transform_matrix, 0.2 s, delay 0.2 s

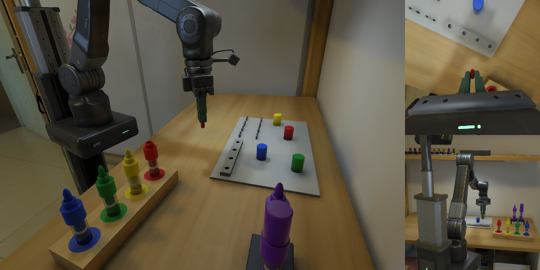R 594 37 152, 0 1 -100, 73 -69 0, 10. Base. Camera 934 -409 370, -55 71 -44, 81 59 -5
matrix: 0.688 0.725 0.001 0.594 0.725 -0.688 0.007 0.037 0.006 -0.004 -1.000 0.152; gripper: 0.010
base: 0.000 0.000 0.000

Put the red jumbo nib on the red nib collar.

matrix: 0.688 0.726 0.001 0.568 0.726 -0.688 0.003 -0.050 0.003 -0.001 -1.000 0.181; gripper: 0.007
